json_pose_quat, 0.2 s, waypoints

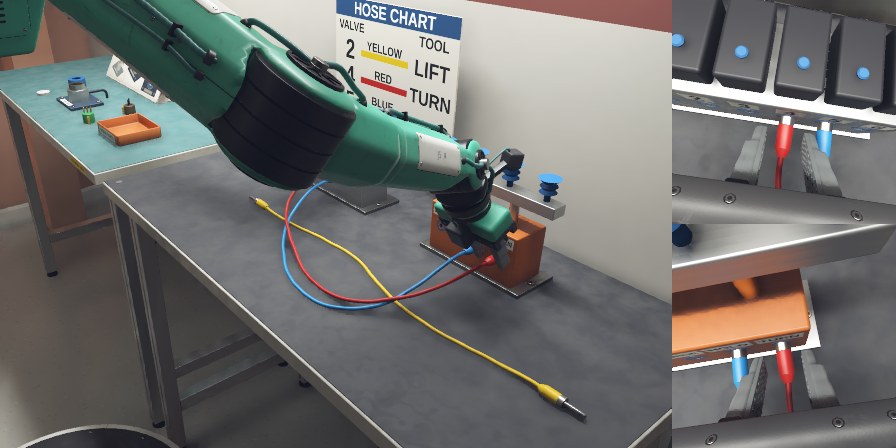R 637 -497 70, 52 -1 -85, 0 -100 1, 34. L 634 -52 70, 50 1 -87, 0 -100 -1, 34. Base. Camera -83 -1027 581, 54 70 -47, 79 -61 0
{"right": {"position": [0.637, -0.497, 0.070], "rotation": [0.004, 0.962, 0.000, 0.272], "gripper": 0.034}, "left": {"position": [0.634, -0.052, 0.070], "rotation": [0.004, -0.966, 0.003, -0.259], "gripper": 0.034}, "base": [0.000, 0.000, 0.000]}

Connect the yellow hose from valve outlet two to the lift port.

{"right": {"position": [0.625, -0.501, 0.091], "rotation": [0.009, 0.962, -0.012, 0.273]}, "left": {"position": [0.622, -0.052, 0.092], "rotation": [0.006, -0.965, -0.012, -0.262]}}
